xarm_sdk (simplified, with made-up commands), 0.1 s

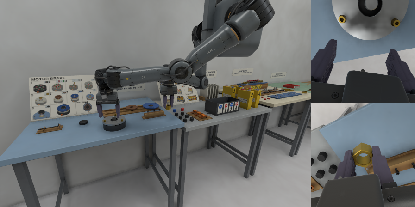R 306 -6 955, 0 0 -100, 100 7 0, 30. L 640 87 945, 0 -12 -99, -100 9 -1, 82. Base. Camera 474 829 1238, -10 -95 -31, -99 11 0
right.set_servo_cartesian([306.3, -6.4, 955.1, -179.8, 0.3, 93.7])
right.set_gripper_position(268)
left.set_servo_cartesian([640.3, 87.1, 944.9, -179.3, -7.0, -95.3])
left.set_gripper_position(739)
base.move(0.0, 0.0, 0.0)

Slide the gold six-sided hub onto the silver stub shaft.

right.set_servo_cartesian([306.4, -6.2, 955.1, -179.8, 0.4, 93.7])
right.set_gripper_position(181)
base.move(0.0, 0.0, 0.7)
